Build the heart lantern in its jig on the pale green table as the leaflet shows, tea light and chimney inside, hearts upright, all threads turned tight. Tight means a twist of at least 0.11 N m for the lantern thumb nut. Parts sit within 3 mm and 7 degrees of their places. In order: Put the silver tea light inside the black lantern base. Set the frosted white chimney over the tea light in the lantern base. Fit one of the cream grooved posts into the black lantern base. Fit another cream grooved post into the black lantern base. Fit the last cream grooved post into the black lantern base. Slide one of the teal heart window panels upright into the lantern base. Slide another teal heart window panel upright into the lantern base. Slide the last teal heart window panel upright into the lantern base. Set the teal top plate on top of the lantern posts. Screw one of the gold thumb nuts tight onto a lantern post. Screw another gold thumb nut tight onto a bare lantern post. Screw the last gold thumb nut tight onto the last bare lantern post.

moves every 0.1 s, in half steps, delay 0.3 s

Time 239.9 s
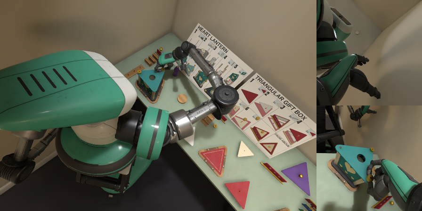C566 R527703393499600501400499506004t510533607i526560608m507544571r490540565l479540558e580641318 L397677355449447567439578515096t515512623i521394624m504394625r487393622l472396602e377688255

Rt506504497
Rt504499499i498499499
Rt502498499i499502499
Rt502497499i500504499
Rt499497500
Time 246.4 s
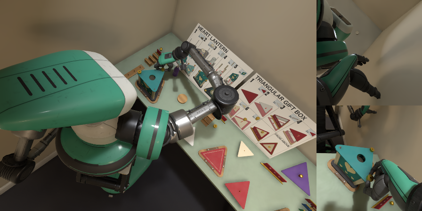C566 R527703393499600501400499506009t519530607i518564608m507544571r490540565l479540558e580641318 L397677355449447567439578515096t515512623i521394624m504394625r487393622l472396602e377688255

Rt487502500i512496500
Rt490504500i509495500
Rt496505499i503494499
Rt502507499i498493499
Rt505507499i496493499
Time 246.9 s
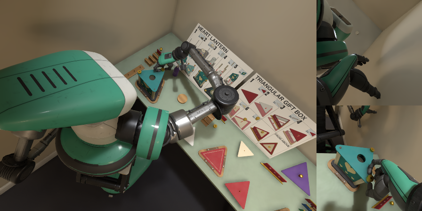C566 R527703393499600501400499506010t508529607i528564608m507544571r490540565l479540558e580641318 L397677355449447567439578515096t515512623i521394624m504394625r487393622l472396602e377688255

Ri496495499
Rt505504499
Ri496497498
Rt507503498i496497498
Rt507503498i495497498
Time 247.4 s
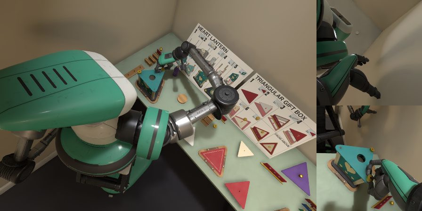C566 R527703393499600501400499506002t508534607i528558608m507544571r490540565l479540558e580641318 L397677355449447567439578515096t515512623i521394624m504394625r487393622l472396602e377688255

Rt508503498i494497498
Rt508503497
Rt508503497i496495497
hold
Rt503498499i498500499
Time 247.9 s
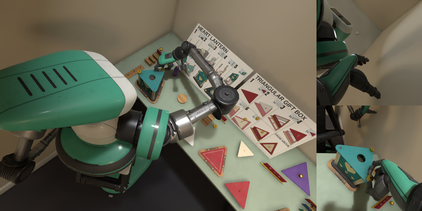C566 R527703393499600501400499506006t513532608i522562609m507544571r490540565l479540558e580641318 L397677355449447567439578515096t515512623i521394624m504394625r487393622l472396602e377688255

Rt502497499i499503499
Rt501497499i499504499
Rt497498500i502503500
Rt492500500i507500500
Rt488501500i512497500
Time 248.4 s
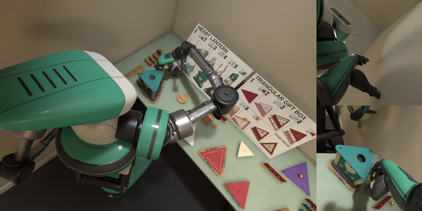C566 R527703393499600501400499506010t519529606i517565608m507544571r490540565l479540558e580641318 L397677355449447567439578515096t515512623i521394624m504394625r487393622l472396602e377688255

Rt488503500i511495500
Rt493504500i506495500
Rt500506500i500494499
Rt504507499i496493498
Rt505506499i495494498
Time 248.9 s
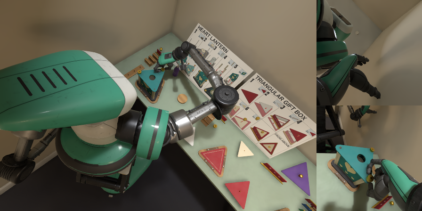C566 R527703393499600501400499506009t506530606i530563608m507544571r490540565l479540558e580641318 L397677355449447567439578515096t515512623i521394624m504394625r487393622l472396602e377688255

Rt505504499
hold
Rt506503498i497497498
Rt507503498i496497498
Rt508503498i495497498
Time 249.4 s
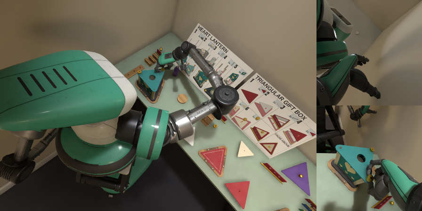C566 R527703393499600501400499506003t508534607i527559608m507544571r490540565l479540558e580641318 L397677355449447567439578515096t515512623i521394624m504394625r487393622l472396602e377688255

Rt508503498i494497498
Rt507503498i494496498
Rt506503498
Rt504498499i498499500
Rt503498499i500501500
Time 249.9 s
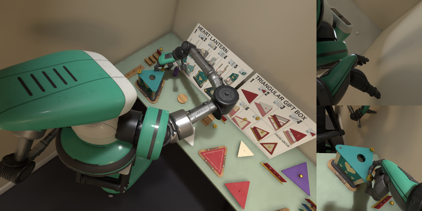C566 R527703393499600501400499506006t515532607i521563608m507544571r490540565l479540558e580641318 L397677355449447567439578515096t515512623i521394624m504394625r487393622l472396602e377688255

Rt502497499i499504500
Rt500498499i501503499
Rt494499500i505502500
Rt489501500i510499500
Rt487502500i512496500
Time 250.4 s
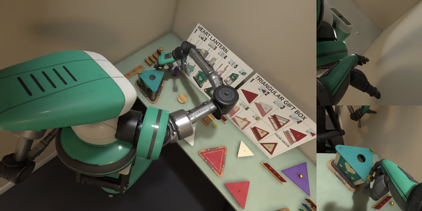C566 R527703393499600501400499506011t520529607i517565608m507544571r490540565l479540558e580641318 L397677355449447567439578515096t515512623i521394624m504394625r487393622l472396602e377688255

Rt491503500i508495500
Rt497505500i502494499
Rt502507499i497493498
Rt504508499i495493498
Rt505505499
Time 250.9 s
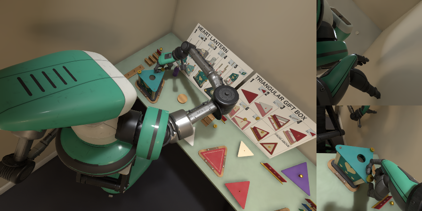C566 R527703393499600501400499506008t506530606i530562608m507544571r490540565l479540558e580641318 L397677355449447567439578515096t515512623i521394624m504394625r487393622l472396602e377688255

hold
Rt506503498i497497498
Rt507503498i496497498
Rt508503498i495498498
Rt508503498i494497498
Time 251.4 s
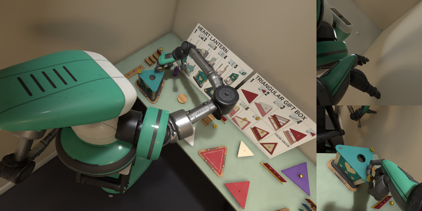C566 R527703393499600501400499506003t508534607i527559608m507544571r490540565l479540558e580641318 L397677355449447567439578515096t515512623i521394624m504394625r487393622l472396602e377688255

Rt507503498i494496498
Rt507503497
hold
Rt503498499i499500499
Rt502497499i499503499
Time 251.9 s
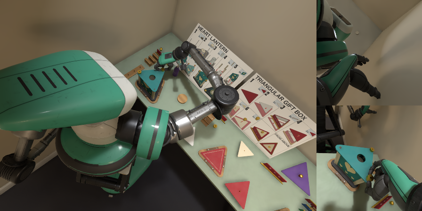C566 R527703393499600501400499506007t516532608i519563609m507544571r490540565l479540558e580641318 L397677355449447567439578515096t515512623i521394624m504394625r487393622l472396602e377688255

Rt501497499i499504499
Rt497498500i503503500
Rt491500500i508500500
Rt487502500i512497500
Rt488503500i510495500
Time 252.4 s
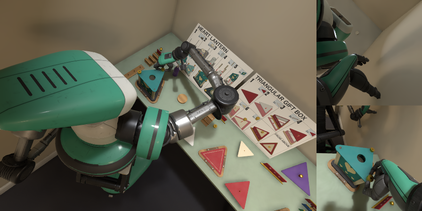C566 R527703393499600501400499506012t520528606i517566608m507544571r490540565l479540558e580641318 L397677355449447567439578515096t515512623i521394624m504394625r487393622l472396602e377688255

Rt494504500i504494500
Rt501506500i499493499
Rt505508499i496493498
Rt505506499
Rt505504499i497496499
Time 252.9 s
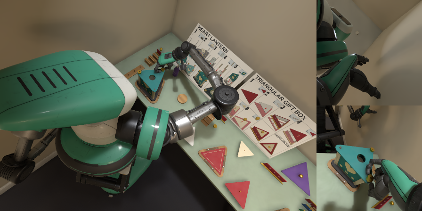C566 R527703393499600501400499506006t505531607i530561608m507544571r490540565l479540558e580641318 L397677355449447567439578515096t515512623i521394624m504394625r487393622l472396602e377688255

Ri496497498
Rt506503498i495497498
Rt507503498i495497498
Rt508503498i495497498
Rt508503498i495496498
Rt507503497i495495497
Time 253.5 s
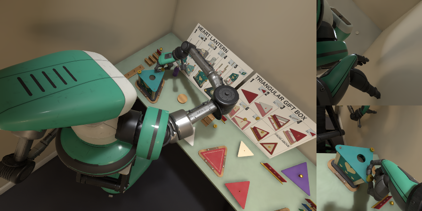C566 R527703393499600501400499506004t509533607i526560608m507544571r490540565l479540558e580641318 L397677355449447567439578515096t515512623i521394624m504394625r487393622l472396602e377688255

Rt506504497
Rt503499499i498499499
Rt503498499i500502500
Rt502497499i500504500
Rt499498499i501503499
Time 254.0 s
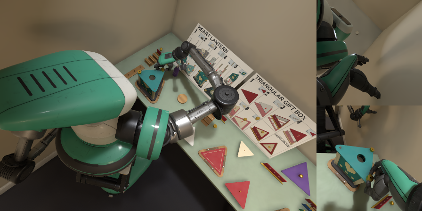C566 R527703393499600501400499506007t517531607i518563608m507544571r490540565l479540558e580641318 L397677355449447567439578515096t515512623i521394624m504394625r487393622l472396602e377688255

Rt493499500i506501500
Rt488501500i511498500
Rt487502500i512496500
Rt492504500i507495500
Rt498505500i501494499
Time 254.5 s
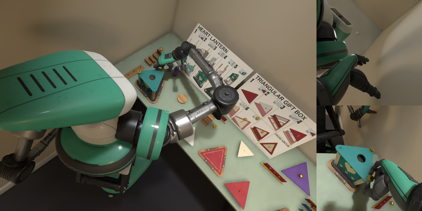C566 R527703393499600501400499506012t517528606i519566608m507544571r490540565l479540558e580641318 L397677355449447567439578515096t515512623i521394624m504394625r487393622l472396602e377688255

Rt503507499i496493498
Rt505507499i496493498
Rt505505499i497496499
Rt505503499i497497499
Rt506503498i496497498
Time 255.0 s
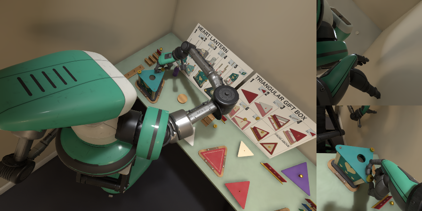C566 R527703393499600501400499506004t506533606i529559607m507544571r490540565l479540558e580641318 L397677355449447567439578515096t515512623i521394624m504394625r487393622l472396602e377688255

Rt507503498i495497498
Rt507503498i494497498
Rt508503498i494497498
Rt508503498i495496498
Rt507503497
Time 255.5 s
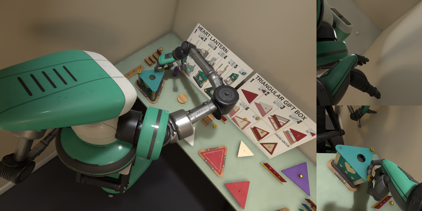C566 R527703393499600501400499506004t511533607i525561608m507544571r490540565l479540558e580641318 L397677355449447567439578515096t515512623i521394624m504394625r487393622l472396602e377688255

Rt505504497
Rt503498499i499501499
Rt502497499i499504499
Rt500497500
Rt495498500i504502500
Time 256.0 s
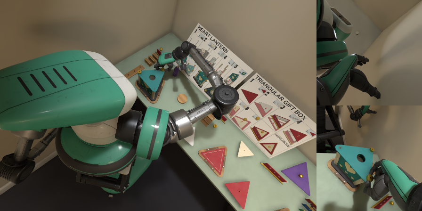C566 R527703393499600501400499506008t518531607i518563609m507544571r490540565l479540558e580641318 L397677355449447567439578515096t515512623i521394624m504394625r487393622l472396602e377688255

Rt490500500i509499500
Rt487502500i512496500
Rt490504500i509495500
Rt495505500i503494500
Rt502507499i498493499
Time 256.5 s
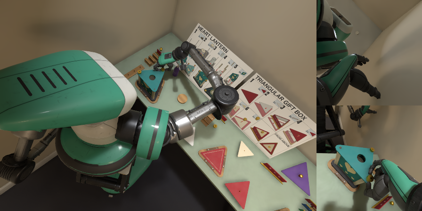C566 R527703393499600501400499506012t513528607i524566608m507544571r490540565l479540558e580641318 L397677355449447567439578515096t515512623i521394624m504394625r487393622l472396602e377688255

Rt505507499i496493498
Rt505505499i496495498
Rt505504499
Rt505503498i496497498
Rt506503498i495497498
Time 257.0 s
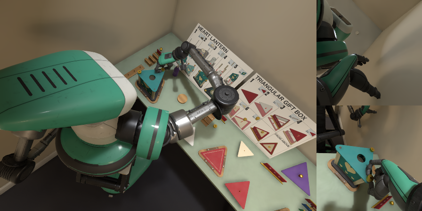C566 R527703393499600501400499506002t507534607i528558608m507544571r490540565l479540558e580641318 L397677355449447567439578515096t515512623i521394624m504394625r487393622l472396602e377688255

Rt507503498i495497498
Rt508502498i495497498
Rt508503498i495496498
Rt508503498i496495498
Rt506504497
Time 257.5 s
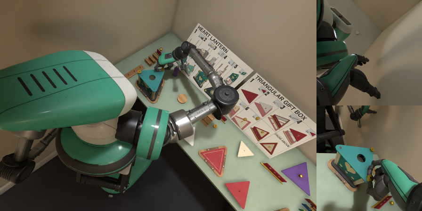C566 R527703393499600501400499506005t511533607i524561608m507544571r490540565l479540558e580641318 L397677355449447567439578515096t515512623i521394624m504394625r487393622l472396602e377688255

Rt503499499i498500499
Rt502498499i499503499
Rt501497499i499504499
Rt498498500i502503500
Rt492499500i507500500
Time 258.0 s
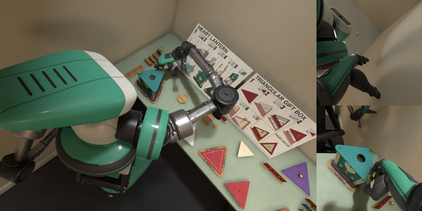C566 R527703393499600501400499506008t519530607i518563608m507544571r490540565l479540558e580641318 L397677355449447567439578515096t515512623i521394624m504394625r487393622l472396602e377688255

Rt488501500i512497500
Rt488503500i511496500
Rt493504500i506495500
Rt499506499i500494499
Rt504507499i496492498
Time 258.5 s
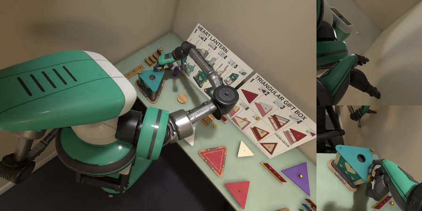C566 R527703393499600501400499506011t510529607i527565608m507544571r490540565l479540558e580641318 L397677355449447567439578515096t515512623i521394624m504394625r487393622l472396602e377688255

Rt505506499i495493498
Rt505504499
Rt505503499i497497499
Rt506503498i496497498
Rt507503498i495498498
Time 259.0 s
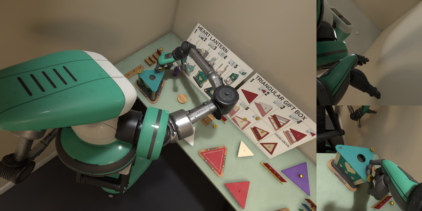C566 R527703393499600501400499506002t508534607i528558608m507544571r490540565l479540558e580641318 L397677355449447567439578515096t515512623i521394624m504394625r487393622l472396602e377688255

Rt508503498i495497498
Rt508503498i495496498
Rt507503497i495495497
Rt506504497
Rt504499499i498499499
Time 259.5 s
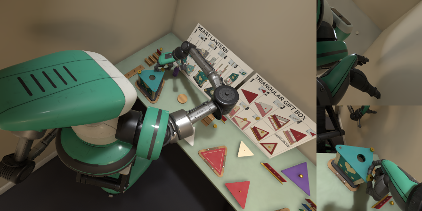C566 R527703393499600501400499506005t513533607i523562609m507544571r490540565l479540558e580641318 L397677355449447567439578515096t515512623i521394624m504394625r487393622l472396602e377688255

Rt502498499i499502499
Rt502497499i499504499
Rt500497500i501503500
Rt494499500i505501500
Rt489501500i510498500
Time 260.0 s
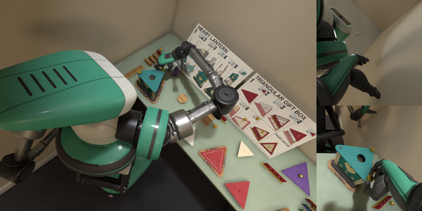C566 R527703393499600501400499506009t519530607i518564608m507544571r490540565l479540558e580641318 L397677355449447567439578515096t515512623i521394624m504394625r487393622l472396602e377688255

Rt487503500i512496500
Rt491503500i508495500
Rt497505500i502494500
Rt502507499i497493499
Rt505508499i496493498
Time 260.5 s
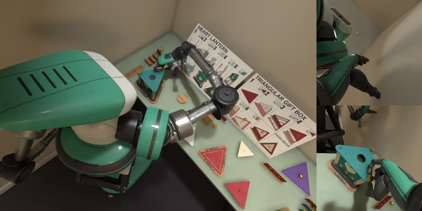C566 R527703393499600501400499506009t508530607i529564608m507544571r490540565l479540558e580641318 L397677355449447567439578515096t515512623i521394624m504394625r487393622l472396602e377688255

Rt505505499i496495498
Rt505503499
Rt506503498i496497498
Rt506503498i495497498
Rt507503498i494498498
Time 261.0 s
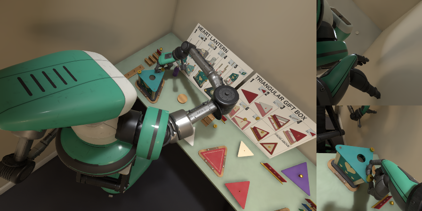C566 R527703393499600501400499506002t508534607i528558608m507544571r490540565l479540558e580641318 L397677355449447567439578515096t515512623i521394624m504394625r487393622l472396602e377688255

Rt508503498i494497498
Rt508503497i495496497
Rt507503497
Rt506504497
Rt503498500i499500500
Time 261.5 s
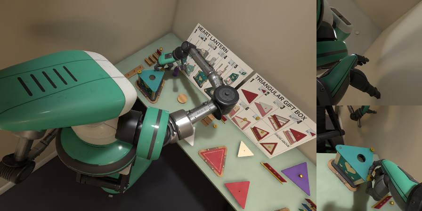C566 R527703393499600501400499506006t514532608i521563609m507544571r490540565l479540558e580641318 L397677355449447567439578515096t515512623i521394624m504394625r487393622l472396602e377688255

Rt502497500i499503500
Rt500497500i499504500
Rt496498499i503503499
Rt491500500i509500500
Rt487502500i512497500
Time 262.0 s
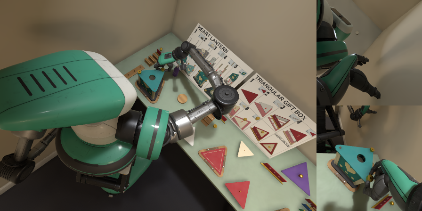C566 R527703393499600501400499506010t520529607i517565608m507544571r490540565l479540558e580641318 L397677355449447567439578515096t515512623i521394624m504394625r487393622l472396602e377688255

Rt489503500i510495500
Rt494504499i504494499
Rt501506499i499493499
Rt505508499i496493498
Rt505506500i496494499
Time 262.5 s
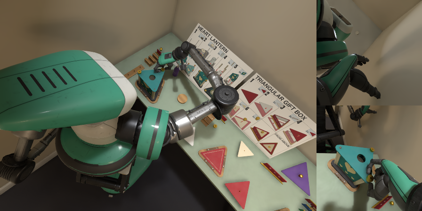C566 R527703393499600501400499506009t506530607i530563608m507544571r490540565l479540558e580641318 L397677355449447567439578515096t515512623i521394624m504394625r487393622l472396602e377688255

Rt505504499
Ri496497498
Rt506503498i495497498
Rt507503498i495498498
Rt508503498i495497498
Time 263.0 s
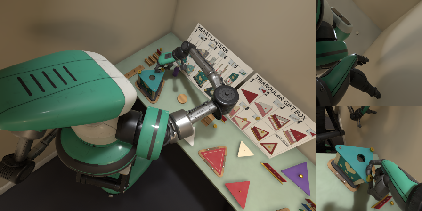C566 R527703393499600501400499506003t508534607i528558608m507544571r490540565l479540558e580641318 L397677355449447567439578515096t515512623i521394624m504394625r487393622l472396602e377688255

Rt508503498i495496498
Rt508503497i496495497
Ri497494497
Rt504498499i498499499
Rt503497499i499502499
